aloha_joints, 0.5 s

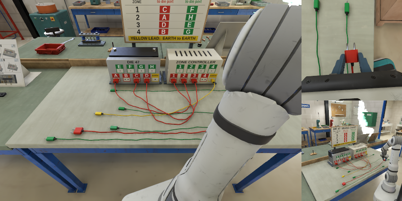R joints 57 4 126 -31 35 67, 242 -405 68, -9 -42 -91, -98 19 1, 33. Torso joints 353. Base. Camera 3 125 550, 70 -22 -68, -30 -95 0
[0.999, 0.067, 2.204, -0.541, 0.619, 1.171, 0.30, 0.353, 0.000, 0.000, 0.000]

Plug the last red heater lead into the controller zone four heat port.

[0.904, 0.117, 2.115, -0.395, 0.552, 0.767, 0.00, 0.353, 0.000, 0.000, 0.000]
